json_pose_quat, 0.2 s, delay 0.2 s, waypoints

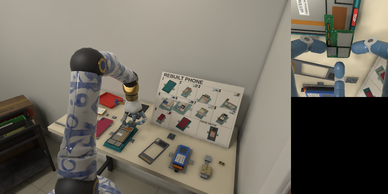R 515 -4 880, -2 -9 -100, 82 -57 3, 38, tips 0 -30 133, 24 15 133, -19 11 130. Base. Camera -183 -260 1479, 83 24 -51, 29 -96 2
{"arm": {"position": [0.515, -0.004, 0.880], "rotation": [0.033, 0.885, 0.464, -0.029], "gripper": 0.038, "thumb": [0.000, -0.030, 0.133], "index": [0.024, 0.015, 0.133], "middle": [-0.019, 0.011, 0.130]}, "base": [0.000, 0.000, 0.000]}

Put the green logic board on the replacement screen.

{"arm": {"position": [0.514, 0.019, 0.846], "rotation": [0.033, 0.884, 0.466, -0.028], "gripper": 0.023, "thumb": [0.000, -0.026, 0.131], "index": [0.020, 0.009, 0.130]}}
